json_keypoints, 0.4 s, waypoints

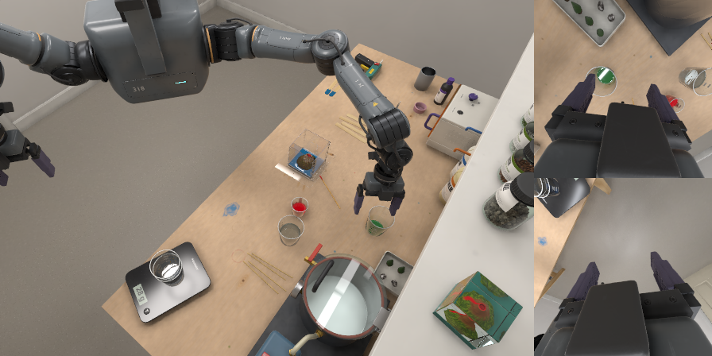R 430 -317 377, 0 0 -100, 0 -100 0, 94. L 620 545 171, 25 -8 -97, -28 -96 1, 94. Base. Camera 998 121 1032, -54 14 -83, 24 97 1
{"right": {"points": [430.2, -316.8, 496.9, 430.3, -259.7, 377.0, 430.3, -373.7, 376.9]}, "left": {"points": [590.2, 554.3, 287.0, 603.9, 490.1, 171.6, 635.8, 599.6, 170.8]}, "base": [0.0, 0.0, 0.000]}

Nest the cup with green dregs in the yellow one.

{"right": {"points": [430.3, -317.0, 497.1, 430.3, -260.0, 377.1, 430.3, -374.0, 377.0]}, "left": {"points": [590.4, 599.7, 243.7, 606.6, 537.4, 127.5, 634.5, 647.9, 128.0]}, "base": [0.0, 0.1, 0.000]}
